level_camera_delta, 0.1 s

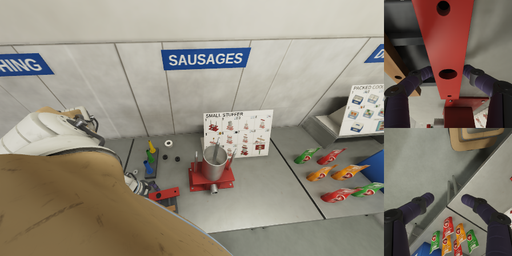R 410 329 -64, 0 100 0, -64 0 77, 40, tips 0 -29 146, 0 28 146. L -172 702 214, 41 91 9, -23 0 97, 41, tips 0 29 146, 0 -28 146. Base. Head 40 45. Camera 730, 0 71 70, 100 0 0

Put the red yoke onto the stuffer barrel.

R500500500500500500501t500500500i500500500 L500500500500500500480t500474491i500536485 B500500500 E500500
